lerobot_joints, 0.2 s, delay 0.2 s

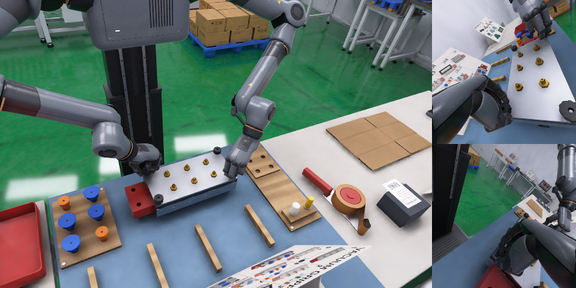R joints 50 64 -99 125 70 -27 -36, 306 -81 101, -1 -1 -100, -23 97 0, 19, tips 17 29 123, 25 64 124, 6 64 124, -14 43 57. L joints 22 70 -70 117 43 -24 7, 421 175 102, 0 1 -100, -54 84 0, 19, tips 16 -29 123, 25 -63 124, 6 -65 124, -14 -43 56. Torso joints 859. Base. Camera 937 -230 821, -62 39 -68, 46 88 9
{"right_j1.pos": 49.9, "right_j2.pos": 63.6, "right_j3.pos": -99.3, "right_j4.pos": 125.0, "right_j5.pos": 69.8, "right_j6.pos": -26.6, "right_j7.pos": -35.5, "right_grip.pos": 19, "right_thumb_x.pos": 16.9, "right_thumb_y.pos": 29.1, "right_thumb_z.pos": 123.0, "right_index_x.pos": 25.1, "right_index_y.pos": 64.0, "right_index_z.pos": 124.3, "right_middle_x.pos": 5.6, "right_middle_y.pos": 64.4, "right_middle_z.pos": 124.2, "right_ring_x.pos": -13.6, "right_ring_y.pos": 42.9, "right_ring_z.pos": 56.6, "left_j1.pos": 22.5, "left_j2.pos": 70.3, "left_j3.pos": -70.1, "left_j4.pos": 117.1, "left_j5.pos": 42.7, "left_j6.pos": -23.6, "left_j7.pos": 6.7, "left_grip.pos": 19, "left_thumb_x.pos": 16.3, "left_thumb_y.pos": -28.8, "left_thumb_z.pos": 123.2, "left_index_x.pos": 25.0, "left_index_y.pos": -63.4, "left_index_z.pos": 124.0, "left_middle_x.pos": 5.6, "left_middle_y.pos": -64.5, "left_middle_z.pos": 124.3, "left_ring_x.pos": -13.6, "left_ring_y.pos": -43.0, "left_ring_z.pos": 56.1, "t1.pos": 859.2, "forward.pos": 0.0, "left.pos": 0.0, "turn_left.pos": 0.0}

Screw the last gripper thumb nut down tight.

{"right_j1.pos": 24.1, "right_j2.pos": 65.7, "right_j3.pos": -82.9, "right_j4.pos": 127.5, "right_j5.pos": 30.7, "right_j6.pos": -28.3, "right_j7.pos": 3.8, "right_grip.pos": 4, "right_thumb_x.pos": 19.3, "right_thumb_y.pos": 47.3, "right_thumb_z.pos": 117.3, "right_index_x.pos": 24.0, "right_index_y.pos": 54.5, "right_index_z.pos": 121.3, "right_middle_x.pos": 5.6, "right_middle_y.pos": 55.4, "right_middle_z.pos": 120.5, "right_ring_x.pos": -13.5, "right_ring_y.pos": 43.1, "right_ring_z.pos": 56.7, "left_j1.pos": 46.8, "left_j2.pos": 71.0, "left_j3.pos": -87.1, "left_j4.pos": 112.6, "left_j5.pos": 93.5, "left_j6.pos": -24.8, "left_j7.pos": -47.7, "left_grip.pos": 4, "left_thumb_x.pos": 18.4, "left_thumb_y.pos": -47.6, "left_thumb_z.pos": 117.4, "left_index_x.pos": 24.0, "left_index_y.pos": -55.9, "left_index_z.pos": 121.6, "left_middle_x.pos": 5.6, "left_middle_y.pos": -55.8, "left_middle_z.pos": 121.1, "left_ring_x.pos": -13.4, "left_ring_y.pos": -43.1, "left_ring_z.pos": 56.2, "t1.pos": 859.3, "forward.pos": 0.0, "left.pos": 0.0, "turn_left.pos": 0.0}
